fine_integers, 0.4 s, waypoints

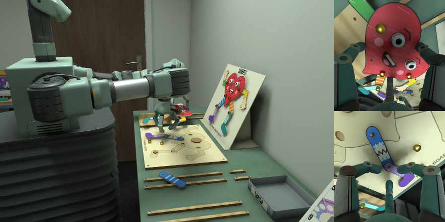R 470 81 34, -1 0 -100, -99 10 1, 38, tips 0 -27 133, 23 14 132, -24 13 133. L 610 281 58, 0 0 -100, 98 -20 0, 118, tips 0 70 148, 58 -31 148, -58 -31 148. Base. Camera 118 -885 477, 33 89 -32, 94 -35 0
47007,8116,3428,20985,-23287,-62,3828,0,-2732,13272,2325,1382,13249,-2357,1328,13266,60961,28063,5773,24335,19859,31,11844,0,6968,14758,5801,-3096,14769,-5826,-3147,14779,0,0,0

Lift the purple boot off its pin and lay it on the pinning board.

47053,8133,2857,21018,-23340,-147,3827,0,-2725,13272,2321,1396,13242,-2363,1340,13259,61147,29114,5782,24347,19878,76,10370,0,5558,14916,4034,-1836,14868,-4097,-1994,14881,-3,1,1
